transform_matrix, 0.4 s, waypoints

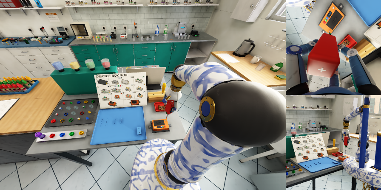R 384 -65 213, 1 2 -100, 99 16 1, 25, tips 0 -47 145, 9 3 146, 0 5 145. Base. Camera 20 144 717, 68 -6 -73, -9 -100 0
matrix: -0.158 0.987 0.007 0.384 0.987 0.158 0.021 -0.065 0.020 0.010 -1.000 0.213; gripper: 0.025; thumb: 0.000 -0.047 0.145; index: 0.009 0.003 0.146; middle: 0.000 0.005 0.145
base: 0.000 0.000 0.000

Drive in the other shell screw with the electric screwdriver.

matrix: -0.157 0.988 -0.004 0.382 0.987 0.157 0.034 -0.066 0.034 0.002 -0.999 0.210; gripper: 0.041; thumb: 0.000 -0.004 0.129; index: -0.035 -0.020 0.096; middle: 0.036 -0.021 0.097
